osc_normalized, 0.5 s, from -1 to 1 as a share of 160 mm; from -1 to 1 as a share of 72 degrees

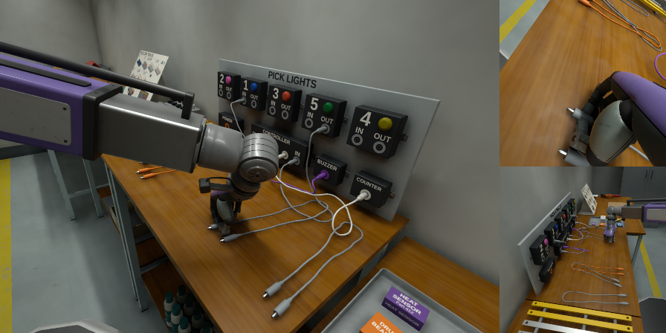R 492 -272 -6, -18 -11 -98, 30 94 -16, 0, tips 18 37 104, 19 57 102, 7 32 73, -8 28 67, -17 30 58. Base. Camera 232 -633 390, 61 65 -46, 75 -66 6

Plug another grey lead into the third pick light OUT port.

[0.015, -0.001, 0.242, -0.003, -0.028, -0.147, 1.00, 0.002, 0.001, -0.009, 0.000, 0.000, 0.000, 0.001, 0.002, -0.014, 0.001, 0.005, -0.012, 0.000, 0.000, 0.000, 0.000, 0.000, 0.000]
